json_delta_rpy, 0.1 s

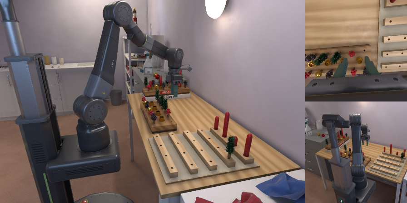R 517 184 208, 0 0 -100, 1 -100 0, 46. Base. Camera 163 -826 550, 20 92 -35, 97 -22 -1

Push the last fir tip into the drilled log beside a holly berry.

{"arm": {"position": {"x": 5.9, "y": -23.1, "z": -0.3}}}
